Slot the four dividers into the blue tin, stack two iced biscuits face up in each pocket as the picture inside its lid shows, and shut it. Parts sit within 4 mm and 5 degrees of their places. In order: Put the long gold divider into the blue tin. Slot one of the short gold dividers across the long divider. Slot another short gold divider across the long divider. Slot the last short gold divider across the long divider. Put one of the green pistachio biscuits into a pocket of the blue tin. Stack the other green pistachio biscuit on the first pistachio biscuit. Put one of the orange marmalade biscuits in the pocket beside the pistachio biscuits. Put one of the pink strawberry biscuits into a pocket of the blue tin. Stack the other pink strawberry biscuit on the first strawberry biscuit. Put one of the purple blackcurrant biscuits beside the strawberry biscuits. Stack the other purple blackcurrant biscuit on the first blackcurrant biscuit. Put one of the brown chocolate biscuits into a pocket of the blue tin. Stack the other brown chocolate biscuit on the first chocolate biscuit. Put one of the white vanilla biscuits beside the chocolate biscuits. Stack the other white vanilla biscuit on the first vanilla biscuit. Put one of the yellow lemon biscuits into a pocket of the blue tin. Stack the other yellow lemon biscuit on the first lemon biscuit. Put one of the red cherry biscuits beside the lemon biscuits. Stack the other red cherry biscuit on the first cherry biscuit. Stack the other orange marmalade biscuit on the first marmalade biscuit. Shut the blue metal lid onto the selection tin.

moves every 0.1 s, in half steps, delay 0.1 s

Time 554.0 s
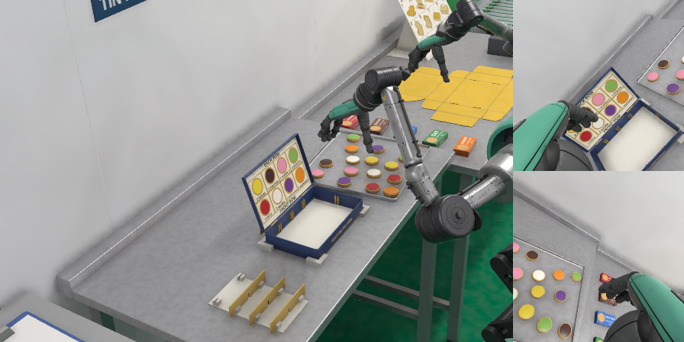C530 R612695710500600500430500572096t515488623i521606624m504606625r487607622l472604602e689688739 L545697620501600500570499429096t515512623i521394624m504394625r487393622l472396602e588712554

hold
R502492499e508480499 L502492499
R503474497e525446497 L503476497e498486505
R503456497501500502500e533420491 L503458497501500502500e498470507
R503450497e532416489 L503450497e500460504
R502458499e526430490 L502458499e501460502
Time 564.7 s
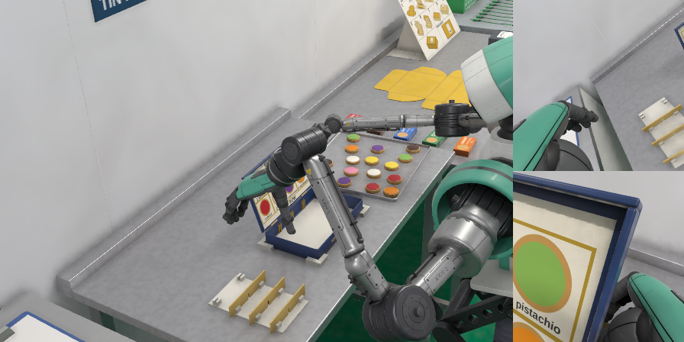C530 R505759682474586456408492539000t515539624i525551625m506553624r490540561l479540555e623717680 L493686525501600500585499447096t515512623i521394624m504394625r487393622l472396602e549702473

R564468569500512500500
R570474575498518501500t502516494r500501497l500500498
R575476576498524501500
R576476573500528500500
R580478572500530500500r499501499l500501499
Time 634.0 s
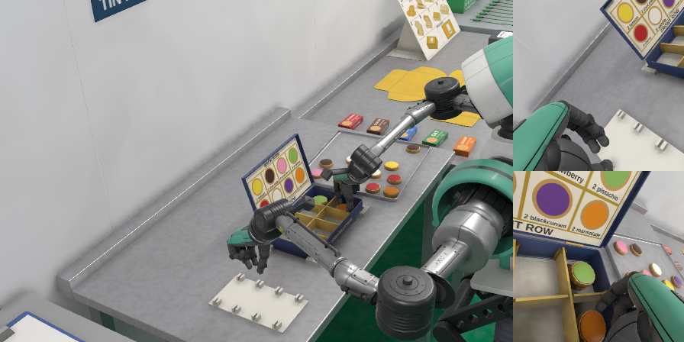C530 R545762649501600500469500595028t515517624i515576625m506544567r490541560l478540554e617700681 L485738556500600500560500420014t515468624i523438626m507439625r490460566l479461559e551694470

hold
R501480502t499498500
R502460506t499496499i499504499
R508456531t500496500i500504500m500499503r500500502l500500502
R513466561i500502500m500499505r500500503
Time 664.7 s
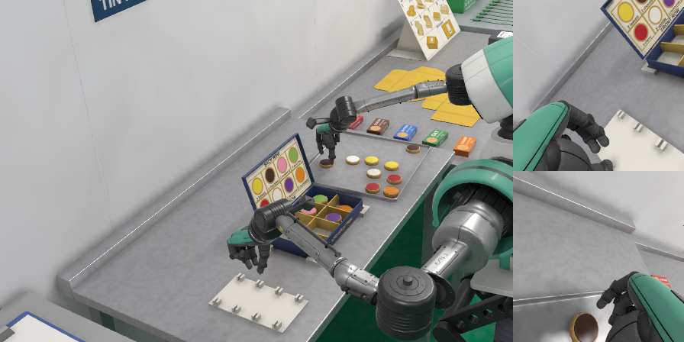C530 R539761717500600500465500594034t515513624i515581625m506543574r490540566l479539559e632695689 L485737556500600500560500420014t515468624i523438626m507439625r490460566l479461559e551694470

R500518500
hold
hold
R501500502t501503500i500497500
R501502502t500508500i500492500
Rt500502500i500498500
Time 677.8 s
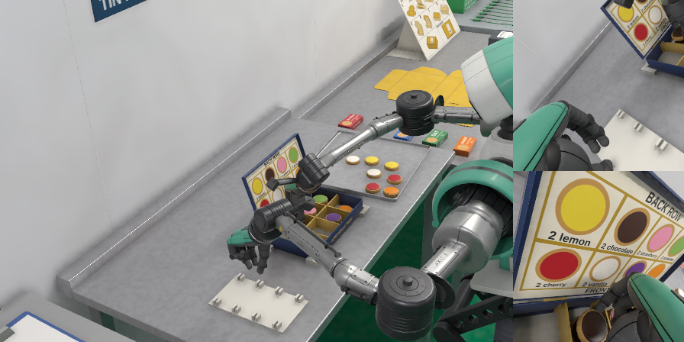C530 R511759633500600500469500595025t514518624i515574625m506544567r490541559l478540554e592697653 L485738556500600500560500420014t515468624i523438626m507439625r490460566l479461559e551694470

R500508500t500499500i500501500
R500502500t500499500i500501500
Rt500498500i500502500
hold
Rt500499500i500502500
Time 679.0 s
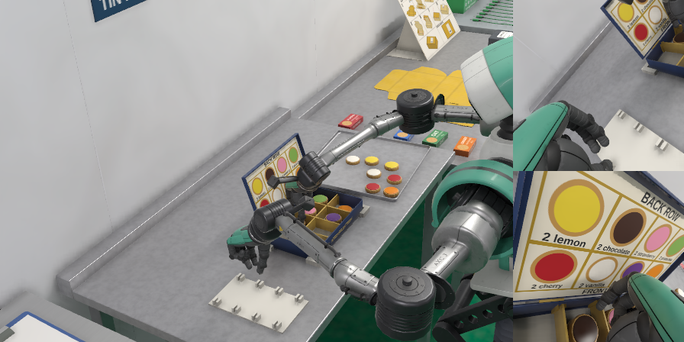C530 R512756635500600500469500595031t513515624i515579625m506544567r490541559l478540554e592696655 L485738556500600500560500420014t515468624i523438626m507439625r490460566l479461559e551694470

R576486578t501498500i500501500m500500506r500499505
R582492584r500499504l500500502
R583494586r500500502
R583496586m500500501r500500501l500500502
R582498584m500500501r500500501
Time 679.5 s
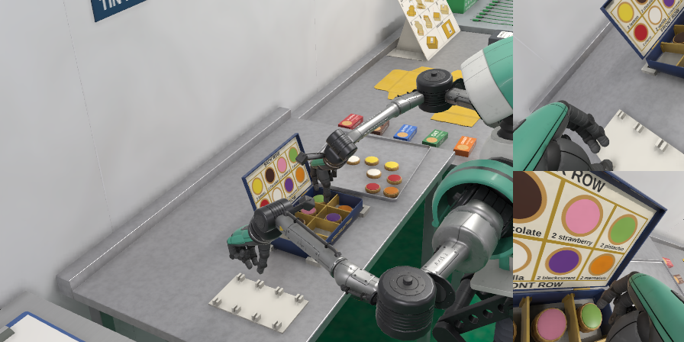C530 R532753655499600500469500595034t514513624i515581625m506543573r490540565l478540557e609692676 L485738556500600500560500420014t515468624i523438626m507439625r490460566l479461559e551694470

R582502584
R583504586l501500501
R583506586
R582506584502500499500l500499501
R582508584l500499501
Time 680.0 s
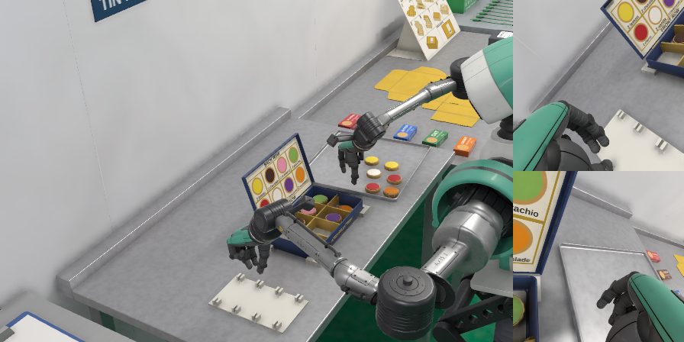C530 R553753677500600500469500595035t514513624i515581625m506543574r490540566l479540559e635691690 L485738556500600500560500420014t515468624i523438626m507439625r490460566l479461559e551694470

R580510583
R575512576
R557516557
R535520535
R515516516
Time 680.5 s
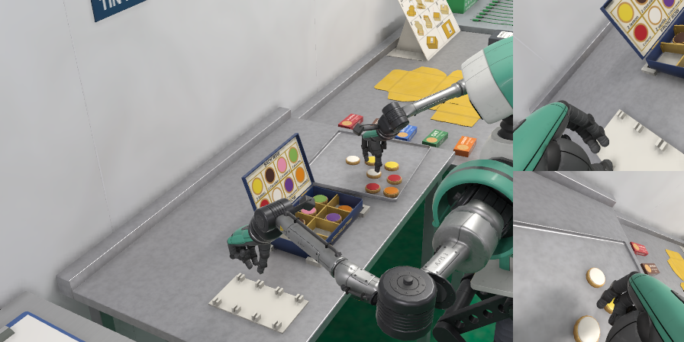C530 R571757696500600500469500595035t514513624i515581625m506543574r490540566l478539559e660692693 L485737556500600500560500420014t515468624i523438626m507439625r490460566l479461559e551694470

hold
hold
hold
R501512502
R503526501
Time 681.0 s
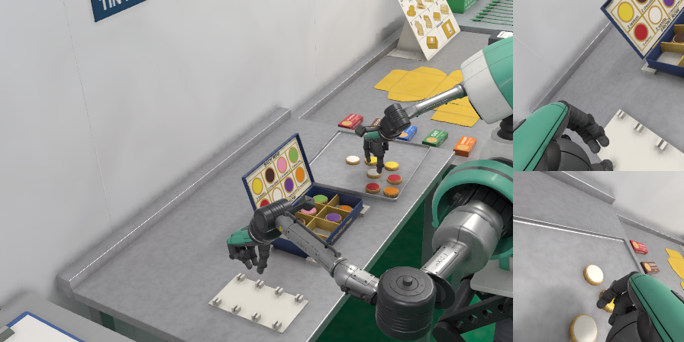C530 R572758697500600500469500595035t514513624i515581625m506543574r490540566l478539559e662693693 L485737556500600500560500420014t515468624i523438626m507439625r490460566l479461559e551694470

R503534501
R501528502
R501518502
hold
hold
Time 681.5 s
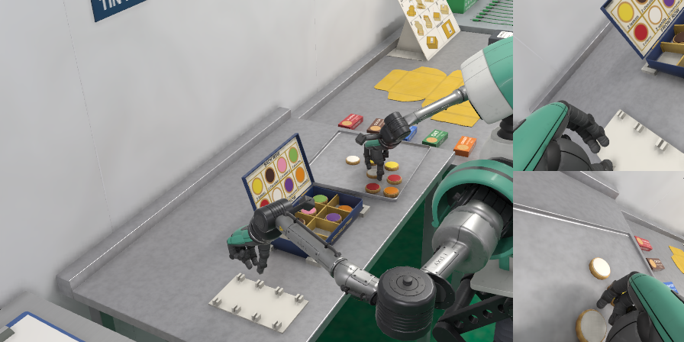C530 R573765697500600500469500595035t514513624i515581625m506543574r490540566l478539559e662695693 L485737556500600500560500420014t515468624i523438626m507439625r490460566l479461559e551694470

Rt501500500
Rt501503500i500497500
Rt501508500i500492500
R499502498t500502500i500498500
Rt500506499i500494499m500500498r500500498l501500499
Rt500506499i500495499m500500497r500500497l501500497
Rm500500497
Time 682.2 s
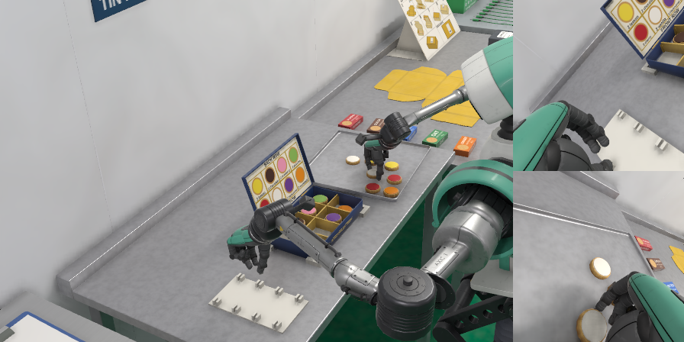C530 R573765697500600500469500595028t515517624i515576625m506543574r490540566l479539559e661695693 L485737556500600500560500420014t515468624i523438626m507439625r490460566l479461559e551694470

Ri501496500m500500497r500500497l500500497
R500498500t501506500m500500497r500500497
R500492500m500500497l500501498
R499476496i500495500m500500497r500501498l500501498
R493460488
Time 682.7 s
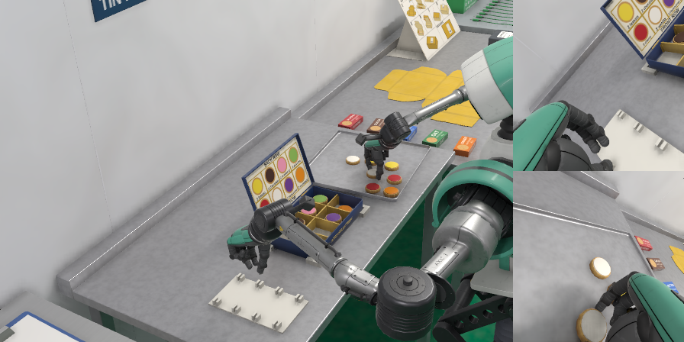C530 R573765697500600500469500595025t515519624i515575625m506544568r490540561l479540555e661695693 L485738556500600500560500420014t515468624i523438626m507439625r490460566l479461559e551694470

R476458462
R458466433t500505499i501494499r500501499e442486501
R446476412
R441480405
R440488403
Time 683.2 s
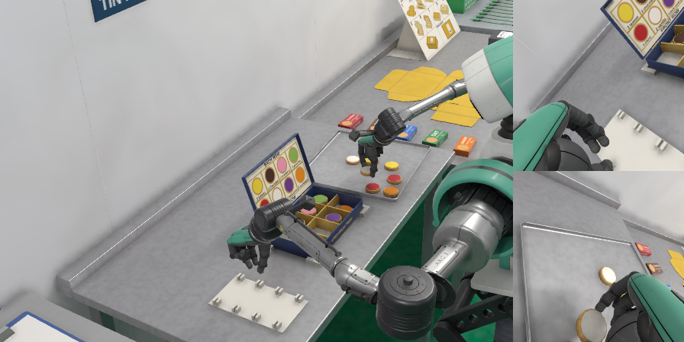C530 R565756685500600500469499595025t515519624i515574625m506544566r490541559l479540554e651692693 L485737556500600500560500420014t515468624i523438626m507439625r490460566l479461559e551694470

R440488403
R441490405
R442492402
R442494402
R440496403
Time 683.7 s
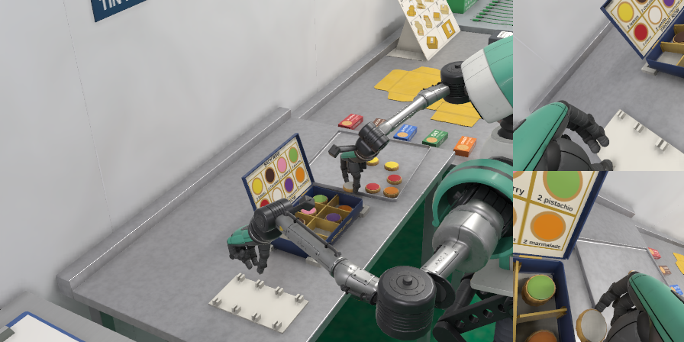C530 R551753662500600501469499595025t515519624i515574625m506544566r490541559l479540554e625693686 L485738556500600500560500420014t515468624i523438626m507439625r490460566l479461559e551694470

R440498403498500501500
R442500402
R444500406e421488426
R446500412e432478426
R458500431e449486436
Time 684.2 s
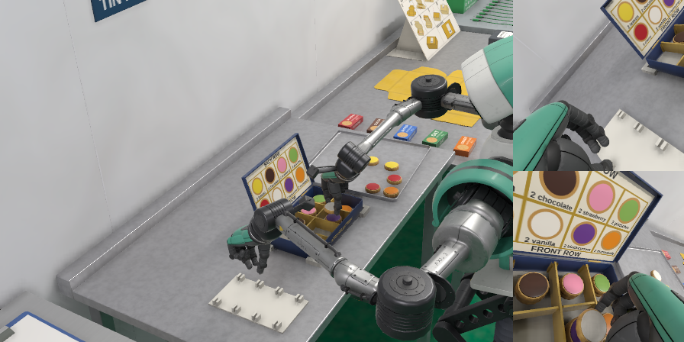C530 R535753634500600500470500595025t515519624i515574625m506544566r490541559l479540554e603693669 L485738556500600500560500420014t515468624i523438626m507439625r490460566l479461559e551694470

R470500452
R486500475
R494500491
hold
hold
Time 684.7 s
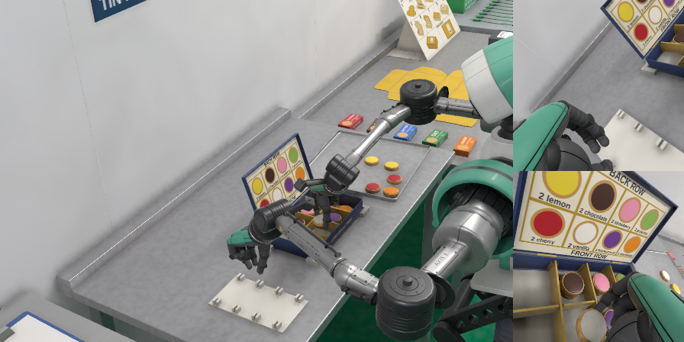C530 R528753623500600500470500595025t515519624i515574625m506544566r490541559l479540554e595692659 L485738556500600500560500420014t515468624i523438626m507439625r490460566l479461559e551694470

R503516501
R503534501
R503542501499500498500
R503538501t500505499i500496499
R501524502t500502500i500499500
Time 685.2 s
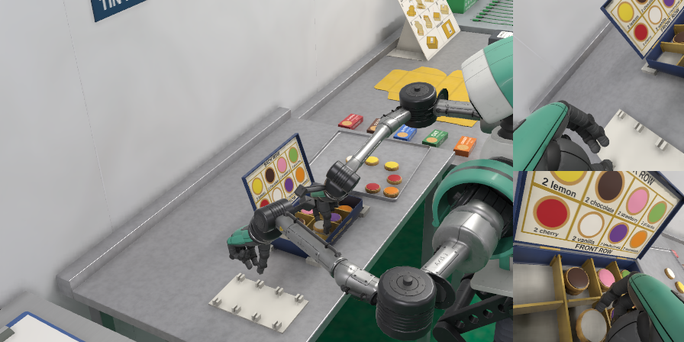C530 R528759623500600500469500595025t515519624i515574625m506544566r490541559l479540554e595694659 L485738556500600500560500420014t515468624i523438626m507439625r490460566l479461559e551694470

Rt500499500i500501500
Rt500498500i500501500
R502500499t500498500i500502500
Rt500498500
Rm500500501r500500501l500500501
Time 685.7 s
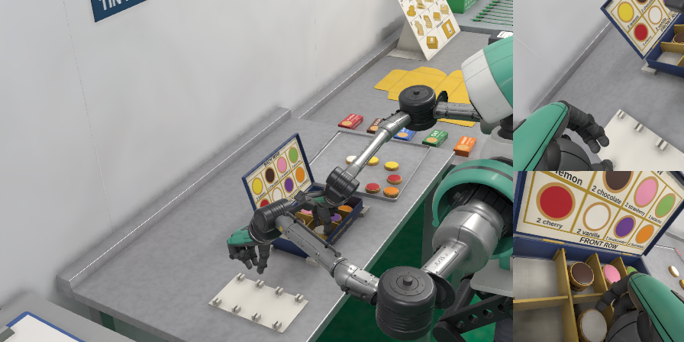C530 R528762623500600500469500595028t515517624i515576625m506544566r490541559l479540554e594696658 L485737556500600500560500420014t515468624i523438626m507439625r490460566l479461559e551694470

Ri500501500m500500503r500500502l500500502
hold
hold
R500476500
R502456506t500497500i500503500r500499500
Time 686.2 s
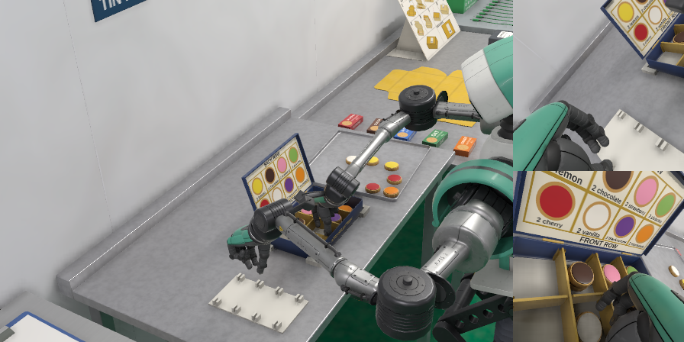C530 R528762623500600500469500595029t515516624i515577625m506544569r490541561l478540556e594696658 L485738556500600500560500420014t515468624i523438626m507439625r490460566l479461559e551694470

R511456534t500496500i500503500m500500502r500500502l500500501
R524472566t500497500m500500503l501499503
R531482589m500500504r500500502
R532490599r500500502l500499503
R534492603
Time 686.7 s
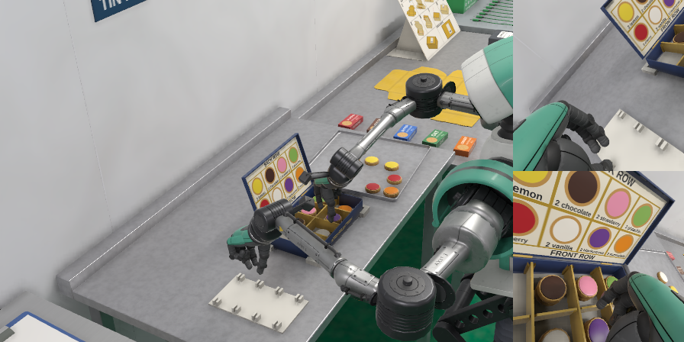C530 R532754635500600500469500595034t515513624i515580625m506543572r490541563l479539558e601690668 L485738556500600501560500420014t515468624i523438626m507439625r490460566l479461559e551694470

R534494603502500499500m500500501r499500502l500500501
R534496603
R536496602r500499501
R536496602
R534500603
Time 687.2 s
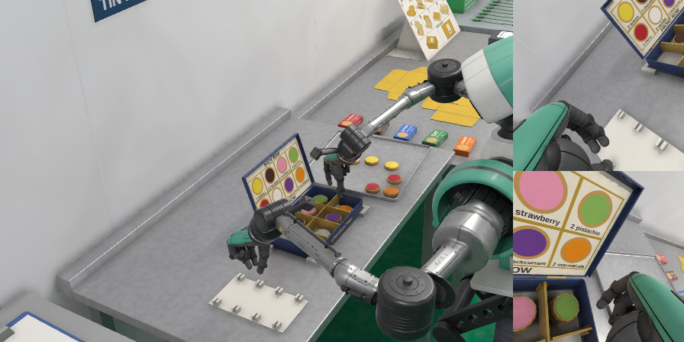C530 R541753661501600500469500595034t515512624i515580625m506543574r490541566l479539560e619688683 L485738556500600501560500420014t515468624i523438626m507439625r490460566l479461559e551694470

R533502601
R535502600
R536504602501500502500
R534506603
R534506603
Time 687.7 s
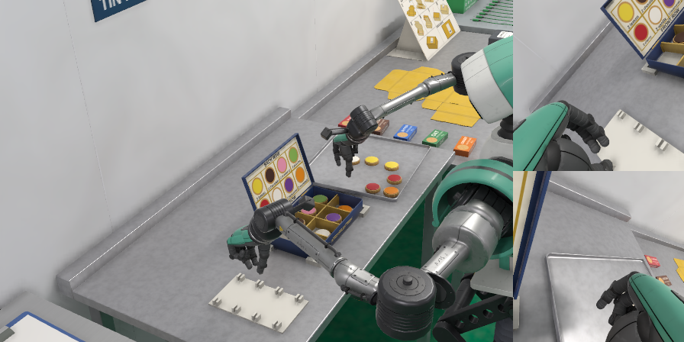C530 R549753688500600500469500595034t515512624i515580625m506543574r490540566l479539560e638688691 L485738556500600500560500420014t515468624i523438626m507439625r490460566l479461559e551694470

R535508600
R534508596
R531510591
R522514567
R514520540
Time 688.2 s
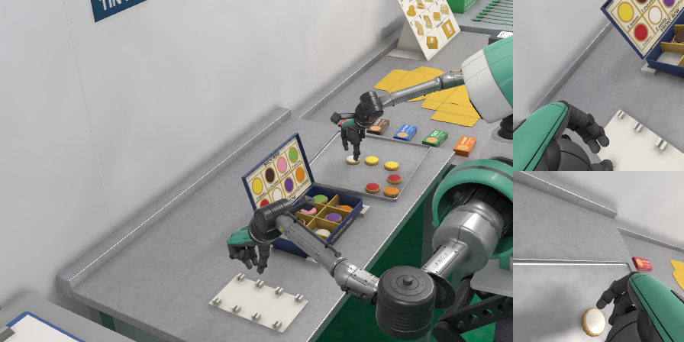C530 R558755714500600500469500595034t515512624i515580625m506543574r490540566l479539560e650690693 L485737556500600500560500420014t515468624i523438626m507439625r490460566l479461559e551694470

R507514517
R502504506
hold
hold
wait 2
R499514498
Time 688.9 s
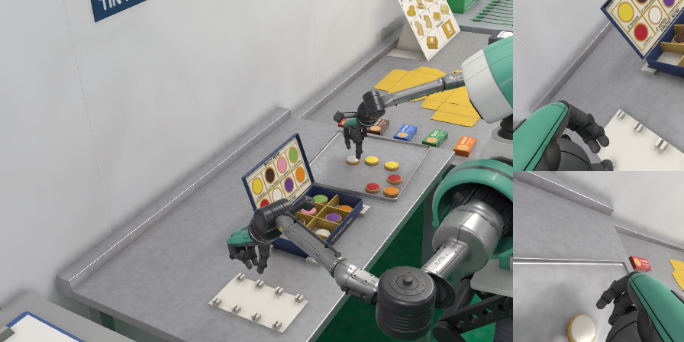C530 R560758719500600500469500595035t515512624i515580625m506543574r490540566l479539560e652691693 L485737556500600500560500420014t515468624i523438626m507439625r490460566l479461559e551694470

R500528500
R500534500
R499528503
R500518500
hold
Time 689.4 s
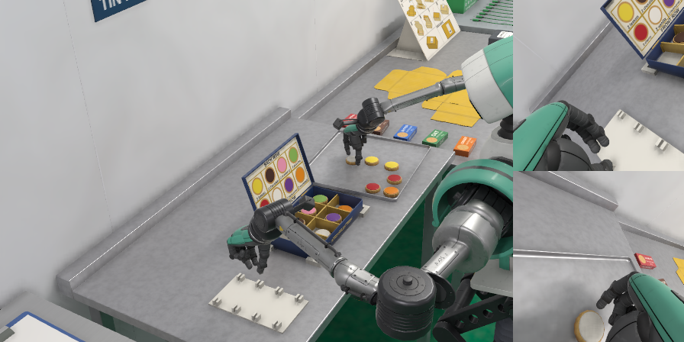C530 R559764719500600500469500595035t515512624i515580625m506543574r490540566l479539560e650693693 L485738556500600500560500420014t515468624i523438626m507439625r490460566l479461559e551694470

hold
hold
R501502502t500503500i500497500
Rt500509500i500492500
Rt500502500i500498500
Rt501506499i501494499m500500498r500500498l500500498
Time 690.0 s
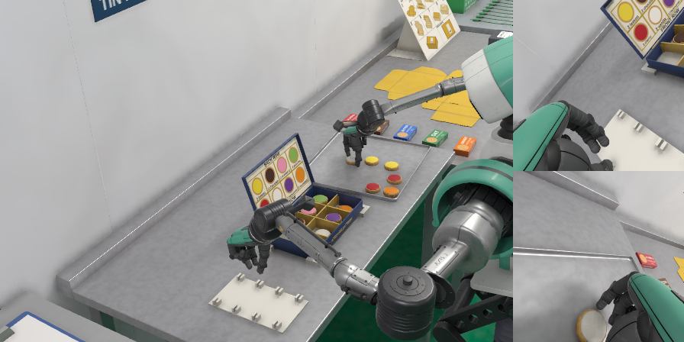C530 R559765720500600500469500595031t515515624i515578625m506543574r490540566l479539560e650693693 L485737556500600500560500420014t515468624i523438626m507439625r490460566l479461559e551694470

Rt501506499i501494499m500500497r500500497
Rm500500497r500500497l501500497
R500498500t500505500i500495500m500500497r500500497
R500492500m500500497r500500497l501501498
R499474496m500500497l500501498
R496458484t500506499i500494499m500500497r500501498
